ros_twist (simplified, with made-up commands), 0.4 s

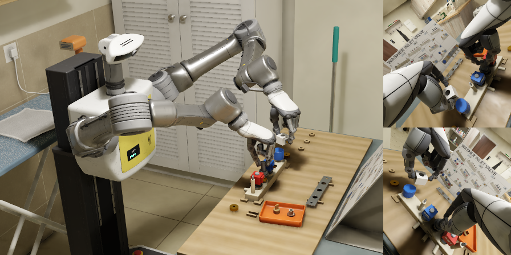R 599 -21 104, 5 1 -100, 95 30 5, 2, tips 16 37 134, 17 61 135, 7 49 68, -11 46 60. L 617 114 131, 4 -2 -100, -90 43 -4, 23, tips 14 -24 134, 17 -78 135, 7 -48 70, -11 -46 61. Base. Camera 1184 -1477 954, -45 79 -42, 88 47 -6

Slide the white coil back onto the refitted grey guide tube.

right_twist: {linear: {x: -0.001, y: -0.001, z: -0.041}, angular: {x: 0.00, y: 0.00, z: 0.00}}
right_gripper: {position: 0.000}
right_thumb: {thumb_x: 0.000, thumb_y: 0.000, thumb_z: 0.000}
right_index: {index_x: 0.000, index_y: 0.000, index_z: 0.000}
right_middle: {middle_x: 0.000, middle_y: 0.000, middle_z: 0.000}
right_ring: {ring_x: 0.000, ring_y: 0.000, ring_z: 0.000}
left_twist: {linear: {x: 0.000, y: 0.000, z: 0.000}, angular: {x: 0.00, y: 0.00, z: 0.00}}
left_gripper: {position: 0.008}
left_thumb: {thumb_x: 0.000, thumb_y: 0.000, thumb_z: 0.000}
left_index: {index_x: 0.000, index_y: 0.000, index_z: 0.000}
left_middle: {middle_x: 0.000, middle_y: 0.000, middle_z: 0.000}
left_ring: {ring_x: 0.000, ring_y: 0.000, ring_z: 0.000}
cmd_vel: {linear: {x: 0.000, y: 0.000}, angular: {z: 0.000}}
